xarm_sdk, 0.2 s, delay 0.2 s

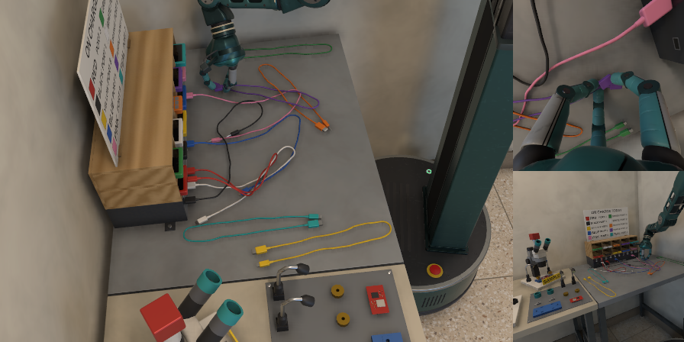R 551 -11 19, 12 5 -99, 61 -79 4, 16, tips 0 -9 154, 27 15 154, -8 5 154. Base. Camera 245 1081 1058, 13 -61 -78, -99 -14 -6
arm.set_servo_cartesian([551.2, -11.1, 19.5, 177.9, -7.3, 38.0])
arm.set_gripper_position(94)
arm.move_thumb(0.0, -8.9, 154.2)
arm.move_index(26.7, 15.4, 153.8)
arm.move_middle(-8.4, 4.8, 153.6)
base.move(0.0, 0.0, 0.0)

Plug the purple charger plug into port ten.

arm.set_servo_cartesian([549.8, -11.6, 35.6, 175.3, -11.9, 38.4])
arm.set_gripper_position(12)
arm.move_thumb(0.0, -7.1, 149.4)
arm.move_index(26.4, 15.2, 153.9)
arm.move_middle(-0.8, 0.1, 150.2)
base.move(0.1, 0.0, 0.0)
